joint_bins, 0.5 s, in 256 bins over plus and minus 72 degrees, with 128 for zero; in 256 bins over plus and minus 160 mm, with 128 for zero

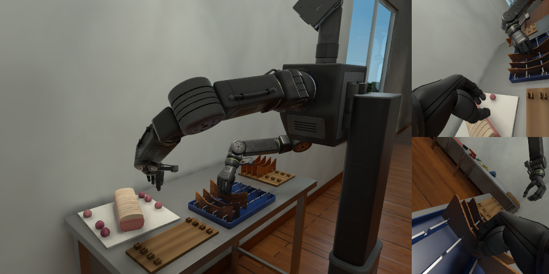R joints 32 18 -62 84 72 -62 -61, 388 45 73, -3 8 -100, -24 97 8, 0, tips 13 32 104, 17 46 105, 3 43 105, -11 40 102, -24 42 92. L joints 62 88 -97 101 153 -23 -89, 433 371 194, 18 -18 -97, -69 68 -26, 16, tips 13 -25 105, 18 -54 105, 4 -54 105, -11 -54 102, -24 -55 92. Torso joints 920. Base. Camera -287 906 572, 67 -71 -23, -73 -69 2

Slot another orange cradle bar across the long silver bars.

128 128 128 127 128 128 127 0 128 128 128 128 128 128 128 128 128 128 128 128 128 128 128 128 128 128 128 128 128 128 50 128 128 128 128 128 128 128 128 128 128 128 128 128 128 128 128 128 128 128
